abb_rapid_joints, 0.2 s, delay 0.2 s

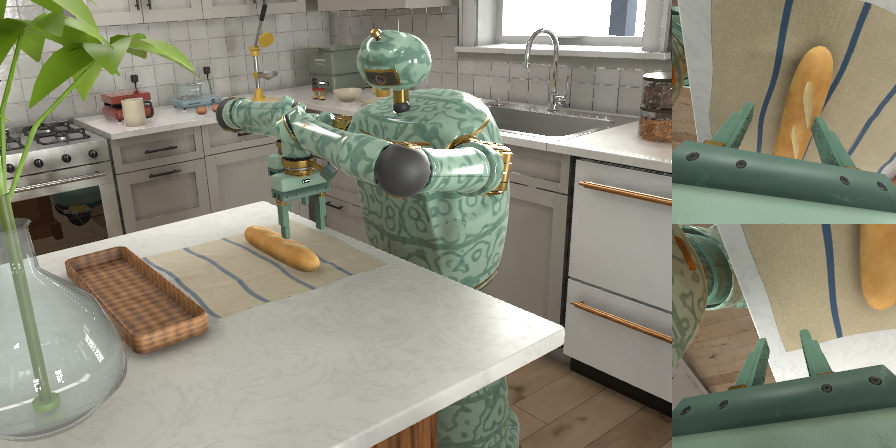R joints 120 44 -82 139 -106 114 -32, 335 -151 61, -1 0 -100, 100 1 -1, 40. L joints 117 23 -84 110 144 -118 39, 434 47 70, 0 -1 -100, 100 1 0, 74. Torso joints 209. Base. Camera 1074 1154 514, -52 -79 -33, -83 56 -5
T_ROB_R: MoveAbsJ [120.0,44.4,-82.2,139.5,-105.7,114.1,-31.8], vmax, fine, tool0;
T_ROB_R: g_MoveTo 39.9;
T_ROB_L: MoveAbsJ [116.7,22.6,-83.7,109.9,144.2,-117.7,38.8], vmax, fine, tool0;
T_ROB_L: g_MoveTo 73.8;
Set_torso [209.4];
Set_base [0.0,0.0,0.0];

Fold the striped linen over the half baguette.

T_ROB_R: MoveAbsJ [117.5,45.1,-84.2,141.2,-108.7,112.3,-30.4], vmax, fine, tool0;
T_ROB_L: MoveAbsJ [118.1,34.8,-83.9,132.2,144.8,-112.5,45.6], vmax, fine, tool0;
T_ROB_L: g_MoveTo 40.1;
